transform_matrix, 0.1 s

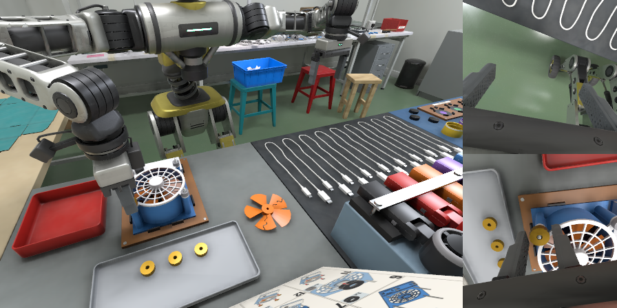R 444 -295 896, -1 0 -100, -100 0 1, 31. L 266 381 972, 0 0 -100, 0 -100 0, 110. Base. Camera 789 -259 1223, -70 38 -60, 47 88 0
right matrix: -0.003 -1.000 -0.006 0.444 -1.000 0.003 -0.001 -0.295 0.001 0.006 -1.000 0.896; gripper: 0.031
left matrix: 1.000 0.001 0.001 0.266 0.001 -1.000 0.000 0.381 0.001 0.000 -1.000 0.972; gripper: 0.110
base: 0.000 0.000 0.000

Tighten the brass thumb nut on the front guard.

right matrix: 0.497 -0.868 -0.004 0.444 -0.868 -0.497 -0.004 -0.295 0.002 0.005 -1.000 0.896
